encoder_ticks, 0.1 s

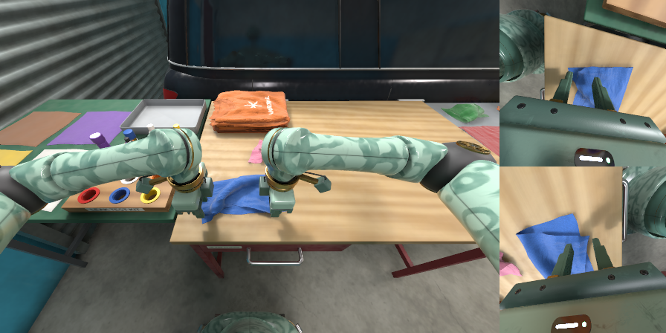R joints 89 26 -84 119 117 -118 42, 414 -67 844, 3 0 -100, -100 0 -3, 36. L joints 82 38 -76 126 119 -125 39, 411 129 845, 3 0 -100, 100 0 3, 36. Torso joints 221. Base. Head 0 49. Camera 197 0 1251, 66 0 -75, 0 -100 0
3062,2348,1094,3405,3378,701,2522,36,2978,2477,1188,3483,3397,625,2487,36,221,0,0,2048,2048,2602

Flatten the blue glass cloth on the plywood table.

3053,2347,1092,3407,3365,705,2521,36,2967,2476,1188,3482,3381,629,2481,36,221,0,0,2048,2048,2601
